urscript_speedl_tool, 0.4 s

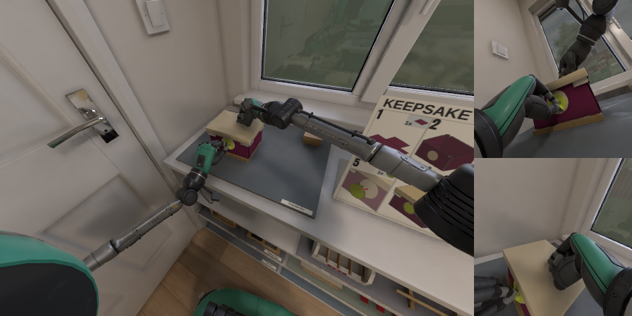R -12 327 508, -53 80 29, -9 -39 92, 0, tips 21 44 80, 17 50 125, 6 44 75, -10 40 66, -22 38 60. L -67 392 442, 53 33 78, -1 92 -38, 0, tips 15 -41 124, 17 -51 124, 6 -45 63, -10 -43 56, -22 -42 51. Base. Camera 458, -4 72 69, 100 6 0

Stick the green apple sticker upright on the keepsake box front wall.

speedl(in_tool([0.000, 0.000, 0.000, 0.00, 0.00, 0.00]), a=5) # right
rq_move(255) # right
set_thumb([0.000, 0.000, 0.000]) # right
set_index([-0.003, 0.004, 0.001]) # right
set_middle([0.000, 0.000, 0.000]) # right
set_ring([0.000, 0.000, 0.000]) # right
set_little([0.000, 0.000, 0.000]) # right
speedl(in_tool([-0.001, -0.007, 0.006, 0.01, 0.02, -0.04]), a=5) # left
rq_move(255) # left
set_thumb([0.000, 0.000, 0.000]) # left
set_index([0.000, 0.000, 0.000]) # left
set_middle([0.000, 0.000, 0.000]) # left
set_ring([0.000, 0.000, 0.000]) # left
set_little([0.000, 0.000, 0.000]) # left
set_base([0.000, 0.000, 0.000])
